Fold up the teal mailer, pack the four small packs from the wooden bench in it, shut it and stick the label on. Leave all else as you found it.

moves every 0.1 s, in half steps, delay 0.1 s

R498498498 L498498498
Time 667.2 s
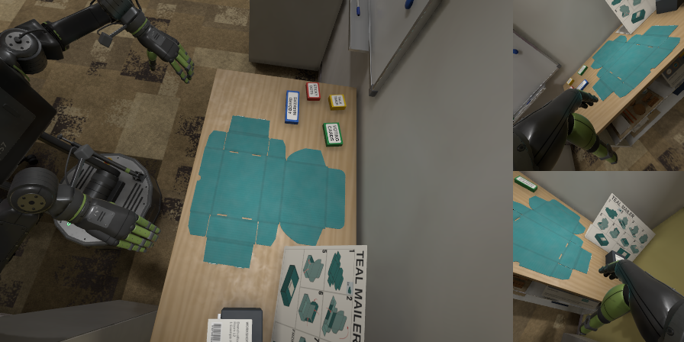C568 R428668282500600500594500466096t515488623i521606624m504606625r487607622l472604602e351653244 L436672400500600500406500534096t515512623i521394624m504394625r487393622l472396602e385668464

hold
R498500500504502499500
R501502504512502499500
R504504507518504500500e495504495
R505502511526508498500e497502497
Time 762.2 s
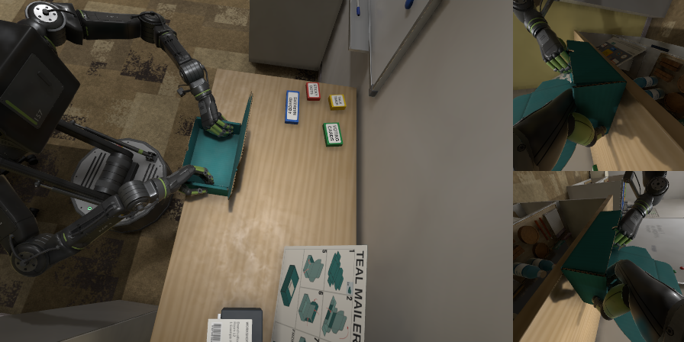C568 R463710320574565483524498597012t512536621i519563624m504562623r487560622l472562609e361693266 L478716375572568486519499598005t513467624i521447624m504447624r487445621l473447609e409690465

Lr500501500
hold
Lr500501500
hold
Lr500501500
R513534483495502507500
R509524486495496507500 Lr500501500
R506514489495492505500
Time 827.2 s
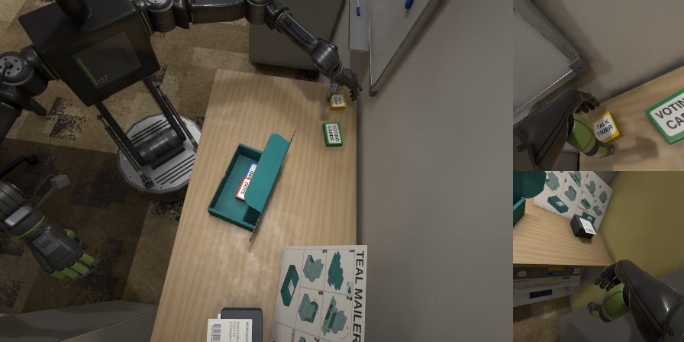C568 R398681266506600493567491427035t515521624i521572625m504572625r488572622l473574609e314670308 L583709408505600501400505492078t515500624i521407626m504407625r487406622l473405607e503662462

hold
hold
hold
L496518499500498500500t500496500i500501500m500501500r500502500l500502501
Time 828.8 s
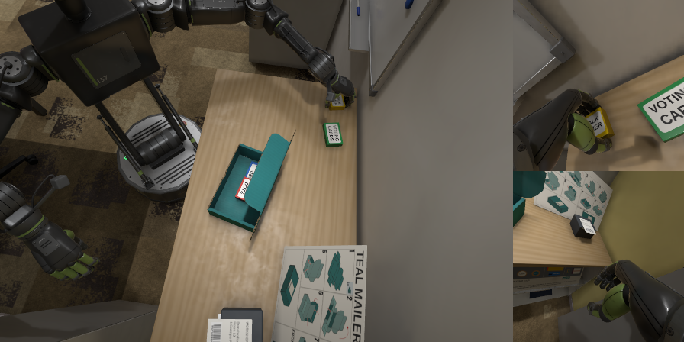C568 R398681266506600493567491427035t515521624i521572625m504572625r488572622l473574609e315670308 L583718407505600500401505491055t515491625i521421626m504421626r487420621l473419609e504665461

Lt500497500m500501500r500506500l500505500
Lt501488499i500505499m500503499
Lt501480498i500509499m500505499r501502500
Lt502477498i500509499m500505499r501501500
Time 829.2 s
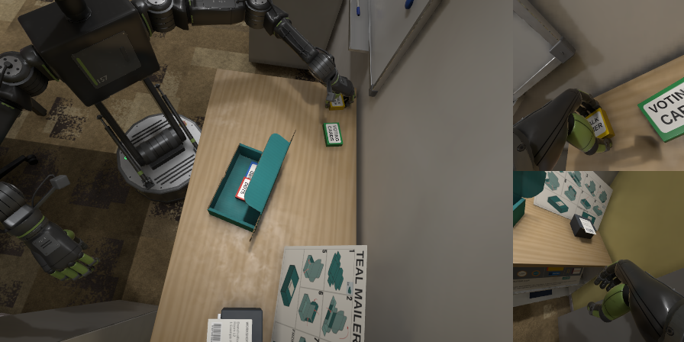C568 R398681266506600493567491427035t515521624i521572625m504572625r488572622l473574609e315670308 L583718407504600500401504491052t515490624i521424625m504423625r487423621l473424609e504665461

Lt501476497i500510498m500506499r501502500l500502500
Li500511498r500502500
Lm500506499
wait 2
L501468504
L501436504
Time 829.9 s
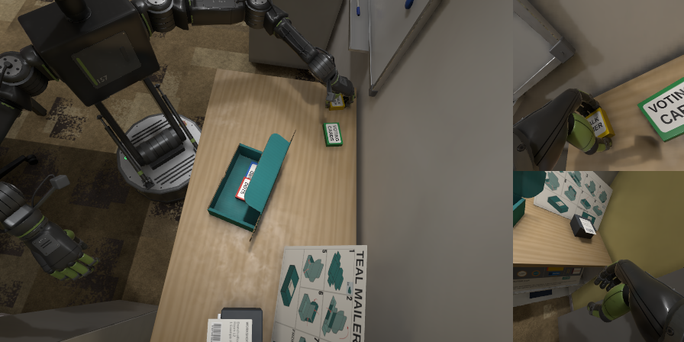C568 R399681266506600493567491427035t515521624i521572625m504572625r488572622l473574609e314670308 L583716407504600501401504491051t515489625i521424625m504423625r487423622l472424609e504664461

L496430501
L485442499t500478497
L467454491500502500500
L447464481500504500500e498486521
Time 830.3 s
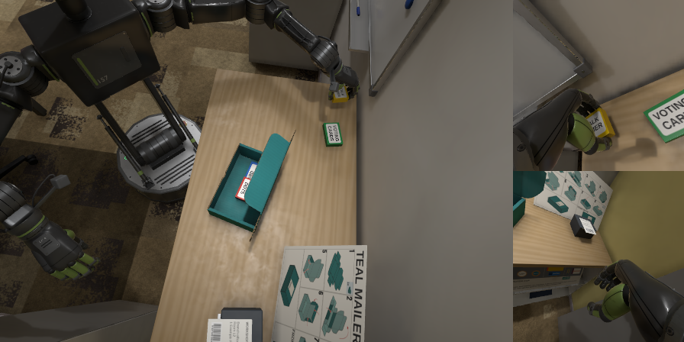C568 R399681266506600493567491427035t515521624i521572625m504572625r488572622l473574609e314670308 L581704407505600500401505491051t515489625i521424625m504423625r487423622l472424609e503661462

L422472472500504500500t500479497i500510499l501502500e495488524
L402474462500504500500e494490520
L383476454500506500500
L371476446500508502500t499480498l501501500
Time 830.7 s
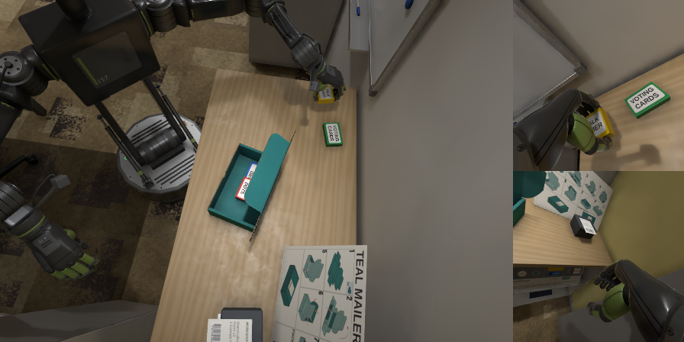C568 R398681266506600493567491427035t515521624i521572625m504572625r488572622l473574609e314670308 L560698398506600500400506495051t515489624i521423626m504423625r487423622l473425609e502658468

L366480440500510502500t499482498i500509499
L364482432500510502500m500505499
L367486425502512502500t499484498i500508499e509488439
L372488420502512502500t498485498i500507499m500504499e509488420
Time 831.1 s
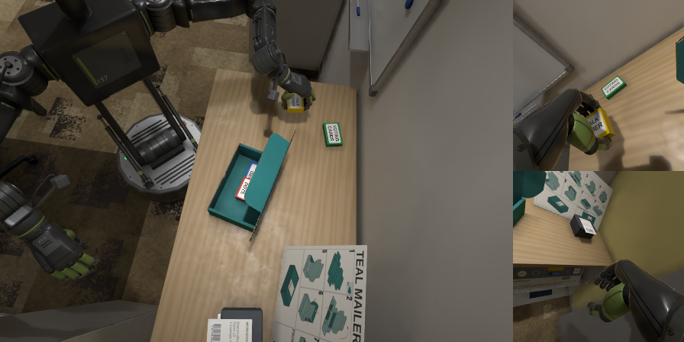C568 R398681266506600493567491427035t515521624i521572625m504572625r488572622l473574609e314670308 L531694383506600500400506503051t515489625i521423626m504423625r487423622l473424609e504657460

L383488415500512502500t498486498l500501500e505488411
L399492412500514502500t499485498
L420494409500516502500t499483498i500508499
L440496403500516502500t499482498m500505499
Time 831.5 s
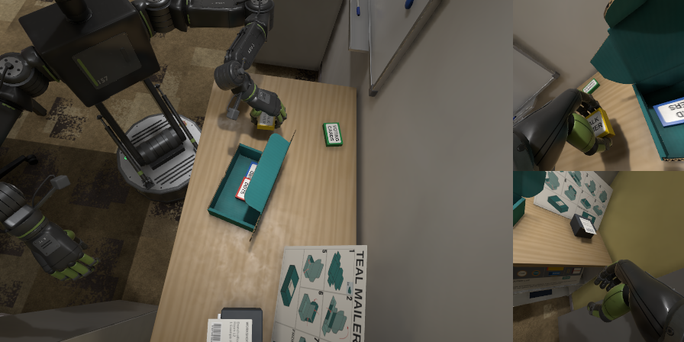C568 R398681266506600493567491427035t515521624i521572625m504572625r488572622l473574609e315671308 L509693363506600500401506513051t515490624i521424626m504423625r487423622l473424609e504656440

L452502394498522500500t499483498
L458504386498528500500
L466506391498530500500e472498418
L471504406498528500500e473494434
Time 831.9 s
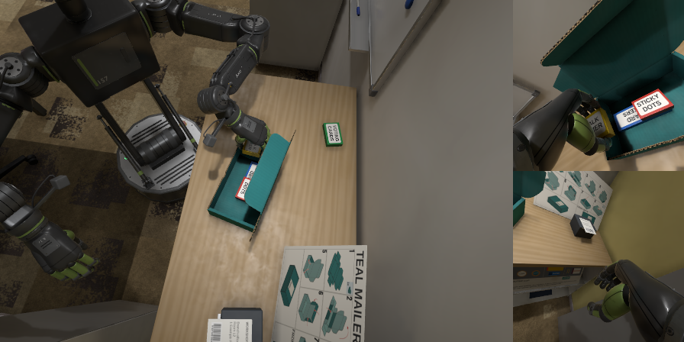C568 R398681265506600493567491427035t515521624i521572625m504572625r488572622l473574609e314670308 L499694339505600499405505532051t515490624i521424626m504423625r487423622l473424609e498656420

L484502448498516500500
L495500487
hold
Lt499484499i499507499m500504499
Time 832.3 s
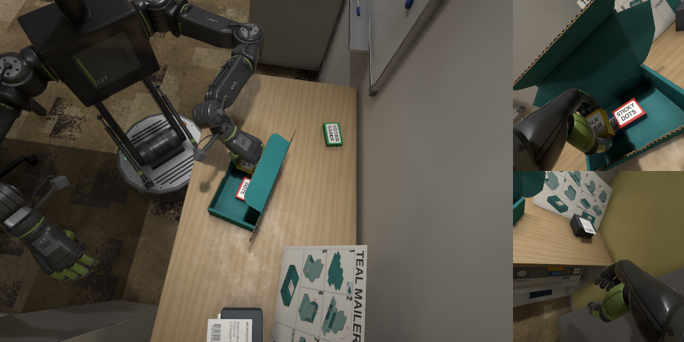C568 R398681266506600493567491427035t515521624i521572625m504572625r488572622l473574609e314670308 L497695332504600498408505538051t515490624i521424626m504423625r487423622l473424609e496655415

hold
hold
L503498503t500483498i500508499m500505499l501501500
Lt500482498
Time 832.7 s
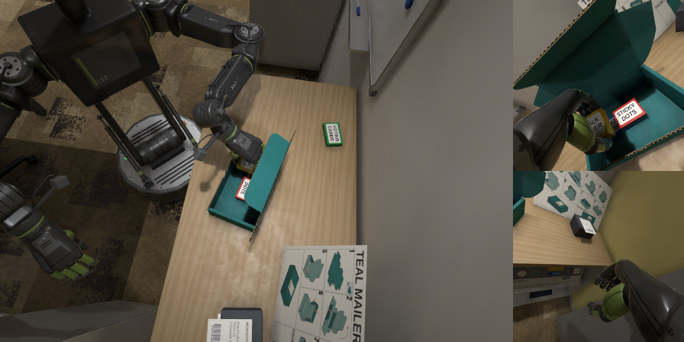C568 R398681265506600493567491427035t515521624i521572625m504572625r488572622l473574609e314670308 L497695332504600498408505538051t515490624i520424626m504423625r487423622l473424609e496655415

L503498503t500481498i500509499
L501498504t500482498
Li500508499
Lt499483498
L505510505
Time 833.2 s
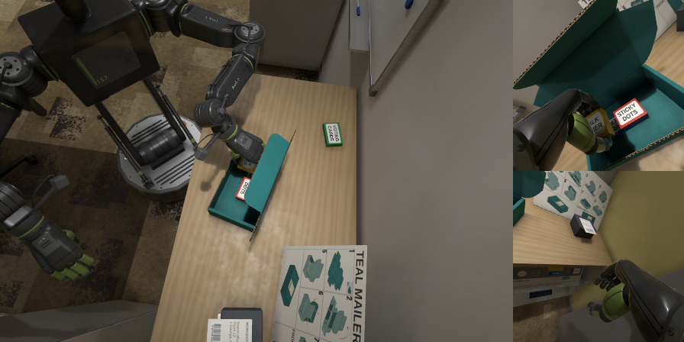C568 R398681265506600493567491427035t515521624i521572625m504572625r488572622l473574609e314670308 L498695332504600498408505538051t515490624i521424626m504423625r487423622l473424609e497655416

L514530507l500501500
L521546510
L523554511t499484498
L517554511
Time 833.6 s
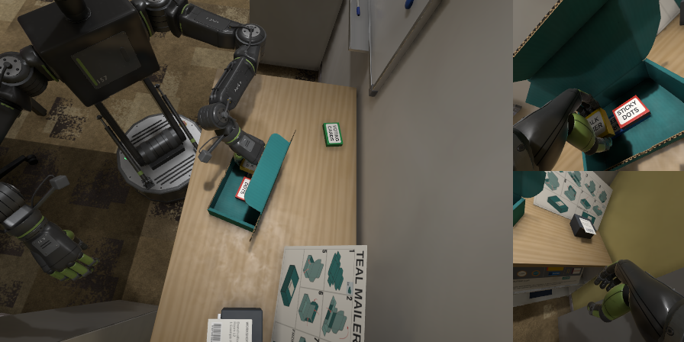C568 R398681265506600493567491427035t515521624i521572625m504572625r488572622l473574609e314670308 L501702333504600498408505538051t515490624i521424626m504423625r487423622l473424609e498660418

L507544505
L500532500
L497524497
L497514497t500492500i500504500m500502500r500501500
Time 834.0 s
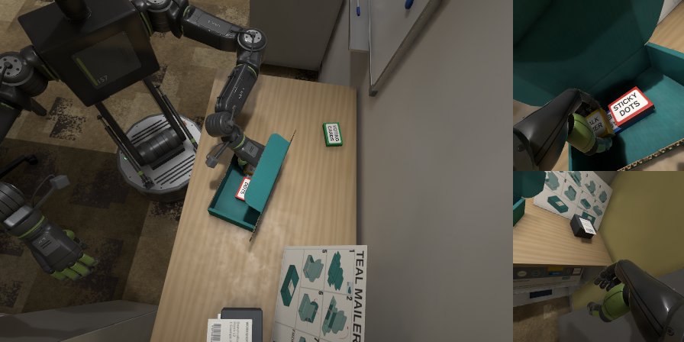C568 R398681266506600493567491427035t515521624i521572625m504572625r488572622l473574609e314670308 L503711334504600498408505538051t515490624i521424626m504423625r487423622l473424609e498664419

Lt500500501i500501500m500501500r500501500l500501500
L498504502t500502500i500498500m500498500r500498500l500498500
Lt500503500i500495500m500496500r500495500l500496500
Lt500508499i500487499m500487499r500488500l499487500
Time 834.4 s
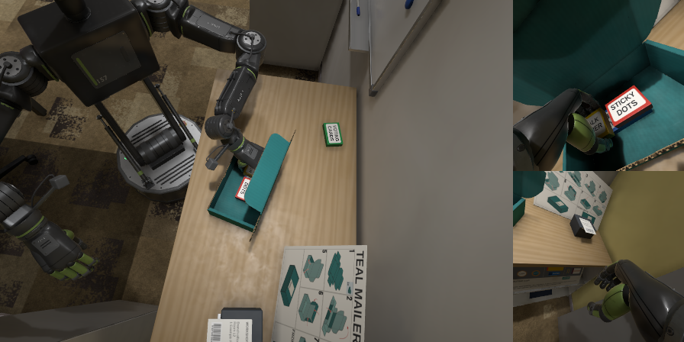C568 R398681266506600493567491427035t515521624i521572625m504572625r488572622l473574609e314670308 L502713333505600498408505538055t514492625i521422626m504422625r487422622l473423609e498665418

Lt501506500m500490500l501488500
Lt501501500i500494500l501493500
hold
Ll500499500
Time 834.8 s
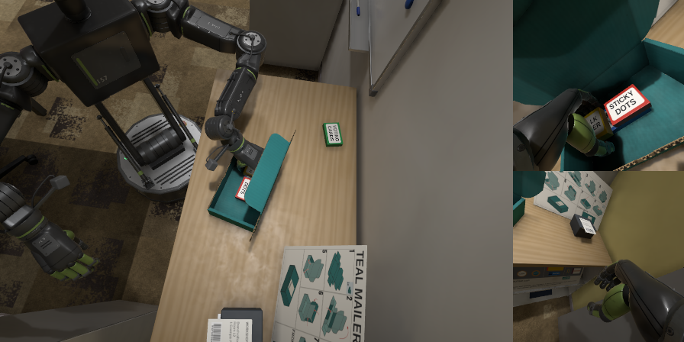C568 R398681266506600493567491427035t515521624i521572625m504572625r488572622l473574609e314670308 L502714333505600498408505538072t515498624i521411625m504411625r487411622l473410609e498665418

hold
hold
L498460498e498476492
L491422496e497456488
L472404504
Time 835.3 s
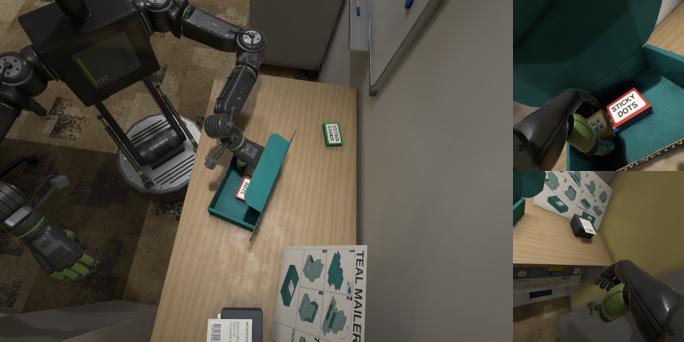C568 R398681265506600493567491427035t515521624i521572625m504572625r488572622l473574609e314670308 L502705332505600498408505538070t515496624i521411626m504411625r487411622l473410609e497660417

L460410515t500505500i500495500m500494500r500494500l499494498
L482436531500498500500
L514464552502494500500m500496500
L543478585500490500500
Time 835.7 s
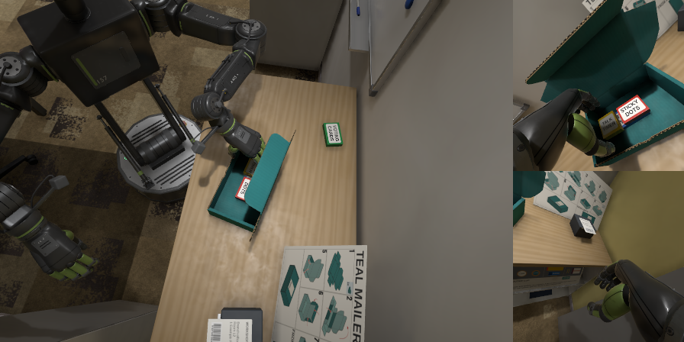C568 R398681265506600493567491427035t515521624i521572625m504572625r488572622l473574609e314670308 L498691339505600498407505536079t515500624i521407626m504406625r487405622l472405607e499655421

L562482615500486500500e532496606
L578486640500482500500e527494629
L584486649500480500500e515498642
L588488647502480502500
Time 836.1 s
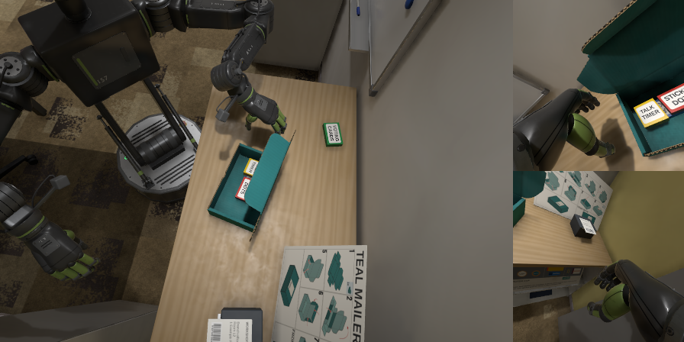C568 R398681266506600493567491427035t515521624i521572625m504572625r488572622l473574609e314670308 L514688367506600498403506524080t515501624i521406626m504406625r487405622l472404607e504654449

L587490636502480502500
L581492609500480500500
L574496576500482500500
L569504534502484500500
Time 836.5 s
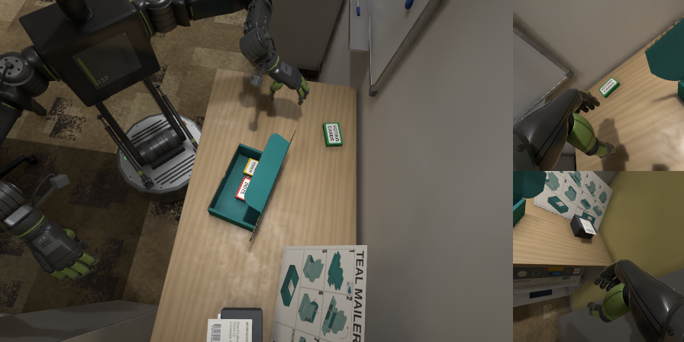C568 R398681266506600493567491427035t515521624i521572625m504572625r488572622l473574609e315671308 L530687390505600499401505511080t515501624i521406626m504406625r487405622l472404607e502656468

L567512496502486500500e505498478
L580532464502486500500e511500448
L597550446500488498500e513506428
L604562440500490498500
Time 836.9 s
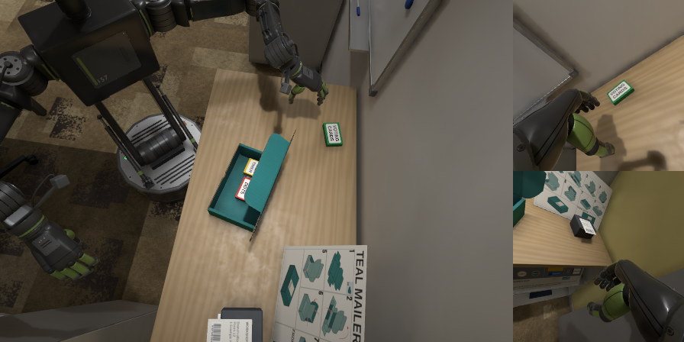C568 R398681266506600493567491427035t515521624i521572625m504572625r488572622l473574609e315670308 L551694387504600500400504499080t515501624i521406626m504406625r487405622l472404607e504657460

L605562440500490498500
L596560444500492498500
L581552451499492496500
L552532468
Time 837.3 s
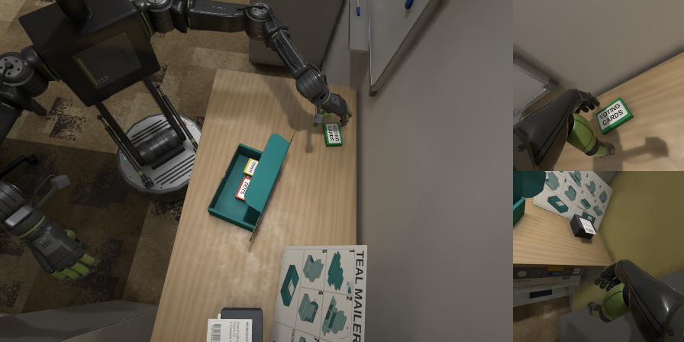C568 R399681266506600493567491427035t515521624i521572625m504572625r488572622l473574609e314670308 L573707375504600501400504492080t515501624i521406626m504406625r487405622l472404607e504661438

L518510488
L502498498
hold
hold
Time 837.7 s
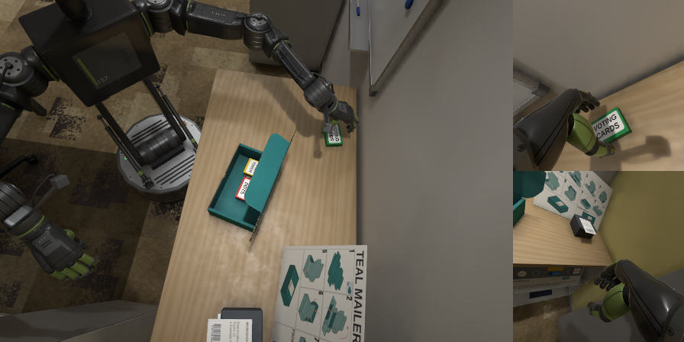C568 R398681266506600493567491427035t515521624i521572625m504572625r488572622l473574609e314670308 L575709374505600501400505492080t515501624i521406626m504406625r487405622l472404607e503662434

hold
L498498500
L498504502t500499500i500499500r500502500l500502501
L498524502498502500500t500493501i500502500m500502500
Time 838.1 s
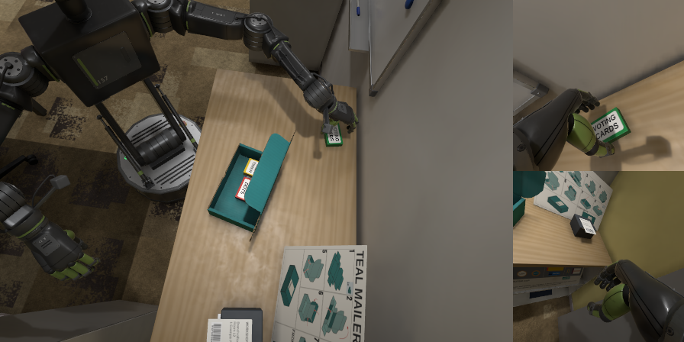C568 R398681266506600493567491427035t515521624i521572625m504572625r488572622l473574609e314670308 L575709373505600501400505492080t515501624i521406626m504406625r487405622l472405607e503663434

L498540502t500496500i500503500m500504500r500504500l501503501
L498540502500502500500i500503500
L498530500t500499500i500501500m500501500
L498514500t500501500m500501500
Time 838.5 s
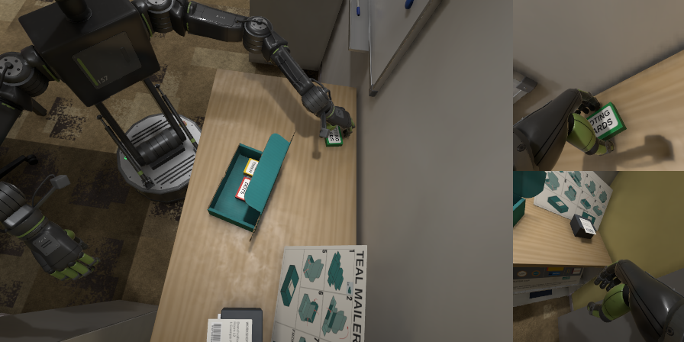C568 R398681266506600493567491427035t515521624i521572625m504572625r488572622l473574609e314670308 L575718373505600500400505494072t515496625i521409626m504409625r487409622l473408608e503666434

Lt500495500i500501500m500501500
Lt501488500i500505500m500504500
L498504502t500487500i500506500r500505500l500504501
Lt501480499i500509500m500506499r500506500l500506501
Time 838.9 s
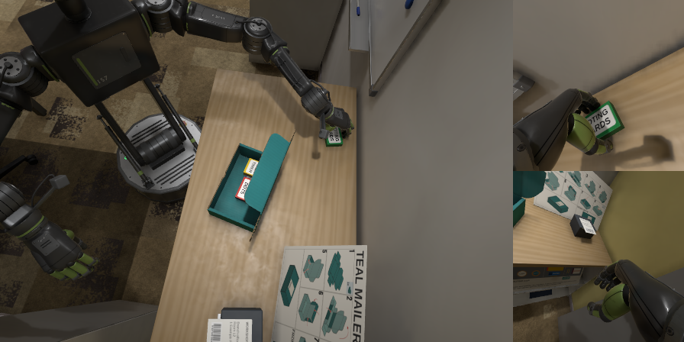C568 R398681266506600493567491427035t515521624i521572625m504572625r488572622l473574609e314670308 L575718373505600500400505494063t515491625i521413626m504412625r487410622l473409608e503667434

Lt501480498i500510500m500507499r500508500l500507501
Lt501482497i500511499m500508499r500508500l500507500
Lt501483497i500512499m500508500r500506500l500506500
Lt501482497r500502500
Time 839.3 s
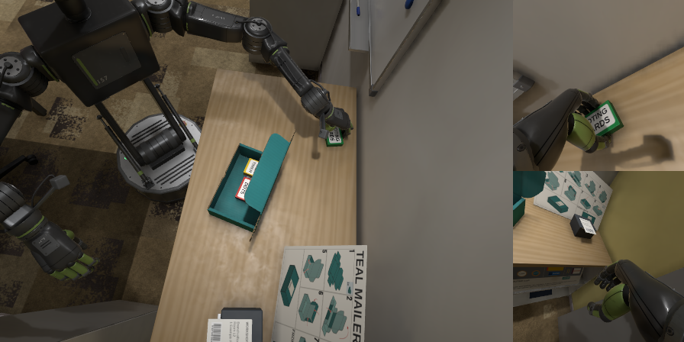C568 R398681266506600493567491427035t515521624i521572625m504572625r488572622l473574609e314670308 L575718373505600500400505494053t515485624i521417626m504417625r487417622l473418609e503667434

Lt501481497m500507499r500502500l500502500
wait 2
L501472504
L499440504e504468501
L495426505
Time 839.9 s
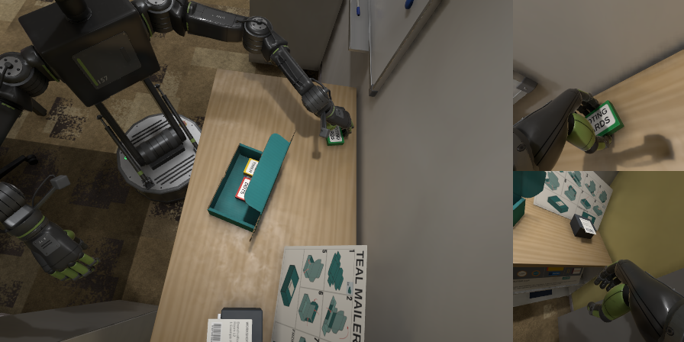C568 R399681266506600493567491427035t515521624i521572625m504572625r488572622l473574609e314670308 L575714373505600500400505494053t516485624i521418626m504418625r487417622l473421609e503666435

L482434512
L458450534500502500500
L436458553
L417466570500504500500
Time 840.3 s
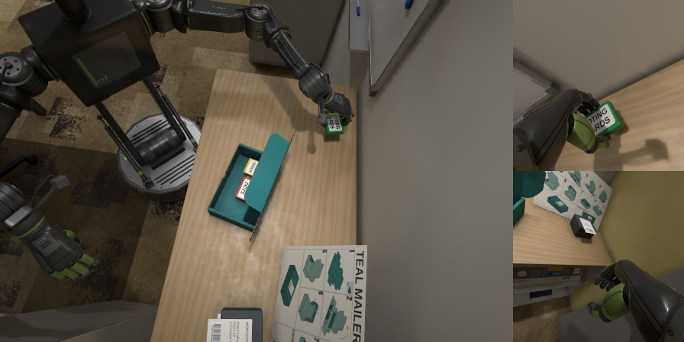C568 R398681266506600493567491427035t515521624i521572625m504572625r488572622l473574609e314670308 L567701380506600500400506494053t516485624i521418626m504418625r487417622l473421609e504659448

L400468577
L395472581500504502500t499480497r501502499e484490606
L396478578500506502500
L409484561502508502500
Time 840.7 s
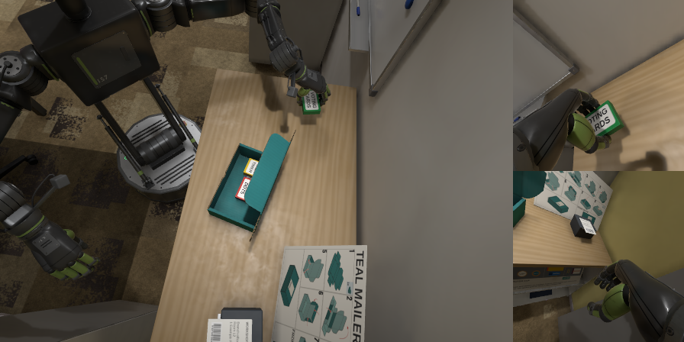C568 R398681266506600493567491427035t515521624i521572625m504572625r488572622l473574609e314670308 L545695397506600499400506498053t515485624i521418626m504417625r488417621l473421609e501658472

L434492533502508502500
L451496501501508504500
L454500469501510504500
L448498440500512502500
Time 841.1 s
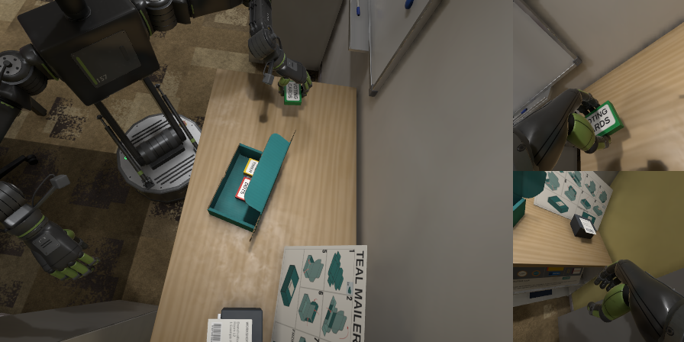C568 R399681266506600493567491427035t515521624i521572625m504572625r488572622l473574609e314670308 L532694398505600500400505505053t515485624i521418626m504417625r488417621l473421609e500658475

Re500502500 L443498416500514500500e519494426
L439498399500514500500e520494403
L436496385500514500500e514494388
L431498374500516500500e505492376
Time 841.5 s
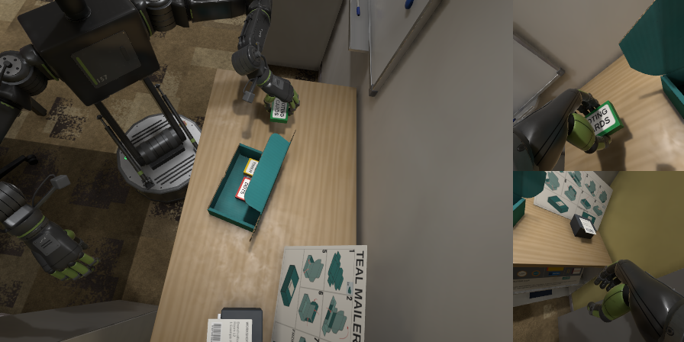C568 R399681266506600493567491427035t515521624i521572625m504572625r488572622l473574609e314670308 L520695375505600499401505515053t515485624i521418626m504417625r488417621l473421609e504657455

L431498366500518500500
L433496365500516500500
L433496365498516500500
L437500373498516500500e461494380
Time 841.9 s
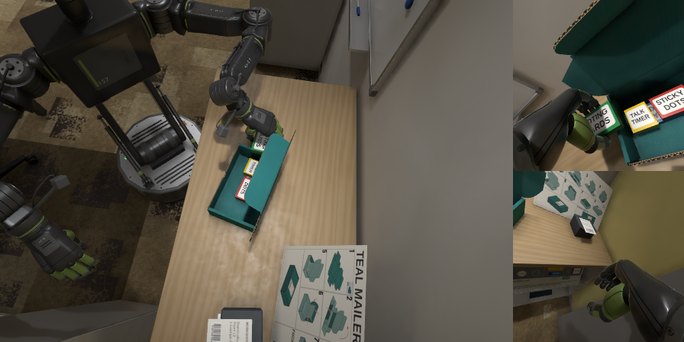C568 R398681265506600493567491427035t515521624i521572625m504572625r488572622l473574609e315671308 L505694345505600499404505528053t515485624i521418626m504417625r488417621l473421609e501656426

L443500381498514500500e453490390
L450498396498512500500
L456498413498512500500
L470496439498508498500
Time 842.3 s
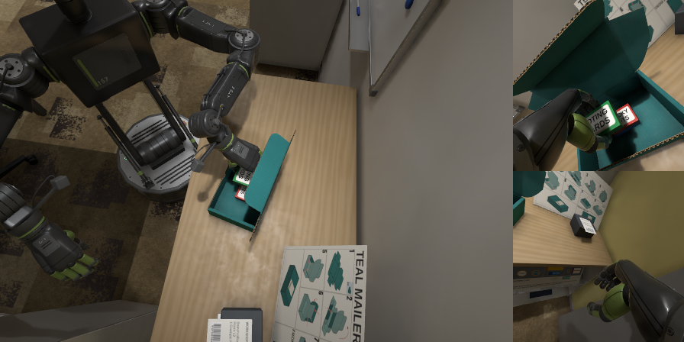C568 R398681265506600493567491427035t515521624i521572625m504572625r488572622l473574609e315671308 L493694321504600499407504537053t515485624i521418626m504417625r488417621l473421609e490655405

L489498476t501480497m501507499r500502500
hold
L503498505
hold
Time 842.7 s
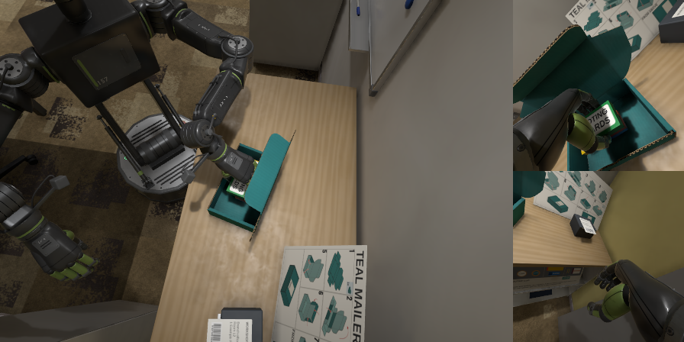C568 R398681266506600493567491427035t515521624i521572625m504572625r488572622l473574609e315671308 L492695317505600498408505538053t515485625i521418626m504417625r488417621l473421609e488655402

L506510499
L514532491
L518548488
L513548493
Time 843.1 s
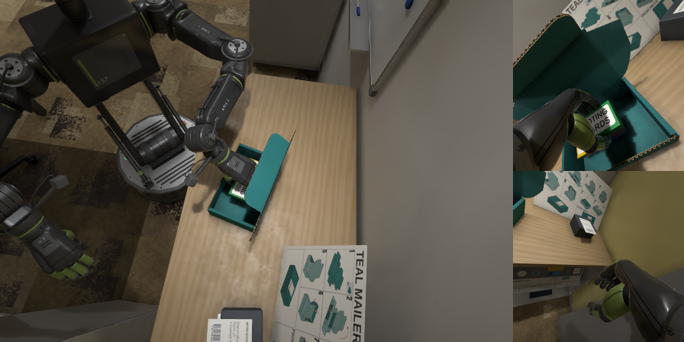C568 R398681265506600493567491427035t515521624i521572625m504572625r488572622l473574609e315671308 L494701315505600498408505538053t515485625i521418626m504417625r488417621l473421609e488659401

L506540499
L500530502
L499520504t501489499i500506500m500504500r500501500
Lt500499500i500501500m500501500r500501500
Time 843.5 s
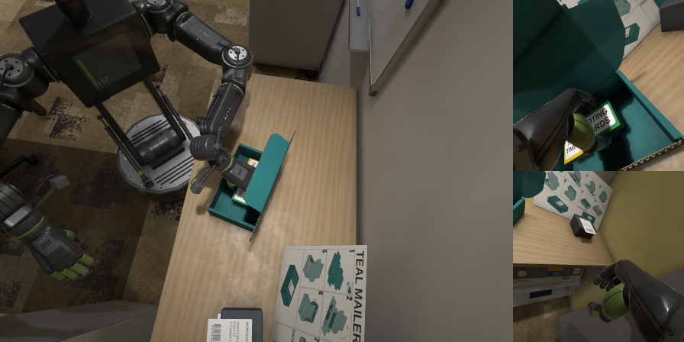C568 R398681266506600493567491427035t515521624i521572625m504572625r488572622l473574609e315671308 L495708315505600498408505538053t515485625i521417626m504417625r488417621l473421609e488663401

Lt500502500i500498500m500498500r500498500l500498500
L500504502t500504500i500496500m500496500r500496500l500495500
Lt500510500i500491500m500491500r500491500l500490500
Lt500510500i500493500m500493500r500494500l500490499
